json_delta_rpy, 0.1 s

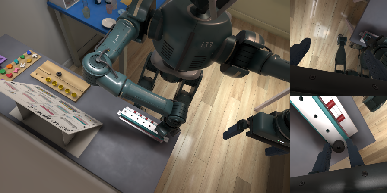R 366 51 71, 1 0 -100, -85 52 0, 32. L 416 242 359, 0 1 -100, 0 -100 -1, 110. Base. Camera 635 -37 773, -50 -6 -86, -34 93 13

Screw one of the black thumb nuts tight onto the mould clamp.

{"right": {"position": {"x": -0.1, "y": 0.3, "z": 0.2}, "rotation": {"roll": 0.0, "pitch": -0.1, "yaw": 6.1}}}
